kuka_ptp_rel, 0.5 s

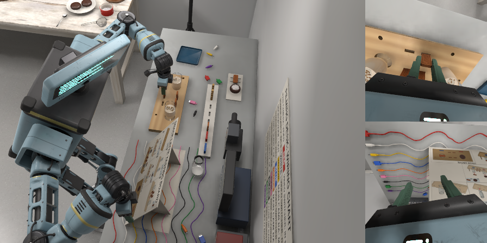R joints 86 76 -38 129 93 -106 34, 390 -366 235, 13 2 -99, -25 97 -1, 72. L joints 93 80 -78 125 80 -83 46, 379 376 74, -1 0 -100, 1 100 0, 26. Torso joints 403. Base. Camera 629 -853 1492, -7 59 -80, 99 15 2

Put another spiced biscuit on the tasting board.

L: PTP_REL {A1 -0.97, A2 -0.47, A3 -0.49, A4 -0.65, A5 -1.05, A6 1.05, A7 -0.04}
L: GRIP(24.9)
